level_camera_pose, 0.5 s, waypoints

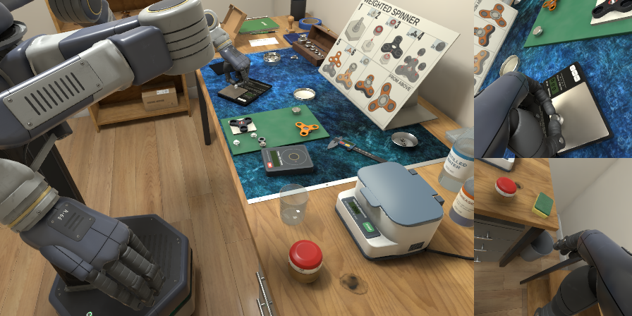R -184 407 247, 0 100 0, 97 0 -26, 96, tips 15 -12 123, 21 106 124, 4 106 125, -13 107 122, -28 104 102. L -26 569 1063, -1 100 0, -84 0 55, 2, tips 18 -34 106, 19 -57 108, 6 -44 64, -10 -42 58, -22 -41 52. Base. Camera 594, -3 65 76, 100 5 0
R454602312500600500597500474096t500500500i500500500m500500500r500500500l500500500 L493642516499600500416500555002t500500500i500500500m500500500r500500500l500500500 B500500500

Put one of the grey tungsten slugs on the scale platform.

L493643516499600500416500554007t500503500i500496500r500501500l501501501
